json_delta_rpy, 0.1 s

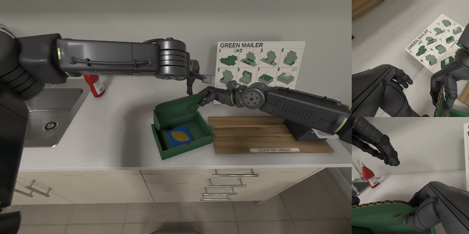R 553 -79 1071, -12 82 -55, 99 10 -7, 2, tips 7 29 104, 17 39 101, 3 48 104, -9 54 101, -23 45 92. L 550 -58 1159, 24 -16 -96, -91 31 -27, 64, tips 18 3 101, 18 -73 106, 4 -73 105, -11 -74 102, -23 -75 92. Base. Head 0 48. Camera 133 -1 1448, 67 0 -74, 0 -100 0

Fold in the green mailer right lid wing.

{"right": {"grip": 0.00}, "left": {"position": {"x": 1.1, "y": 1.1, "z": 12.9}, "grip": 0.78}}
